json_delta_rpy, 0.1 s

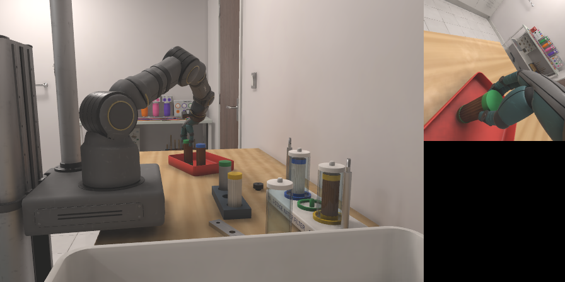R 303 527 101, 0 0 -100, -34 94 0, 28, tips 14 19 105, 21 59 105, 6 60 105. Base. Camera 144 -812 328, 18 97 -16, 98 -19 0

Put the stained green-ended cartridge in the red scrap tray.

{"arm": {"position": {"x": -0.1, "y": 0.1, "z": -0.9}, "grip": 0.17}}
